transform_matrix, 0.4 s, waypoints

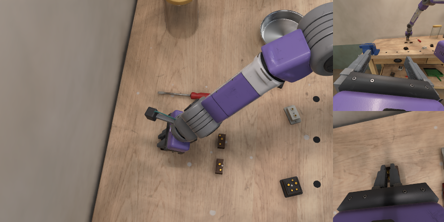R 200 -784 26, 1 -45 -89, -100 -2 0, 13. L 410 48 217, 11 -99 -7, -96 -9 -28, 94. Camera 482 -663 970, -36 -12 -92, -14 99 -8
right matrix: 0.022 -1.000 0.012 0.200 -0.892 -0.024 -0.451 -0.784 0.451 -0.001 -0.893 0.026; gripper: 0.013
left matrix: -0.267 -0.957 0.110 0.410 -0.097 -0.086 -0.992 0.048 0.959 -0.276 -0.070 0.217; gripper: 0.094

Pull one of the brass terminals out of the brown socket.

right matrix: 0.022 -1.000 0.011 0.200 -0.892 -0.025 -0.451 -0.784 0.451 0.000 -0.892 0.041; gripper: 0.001
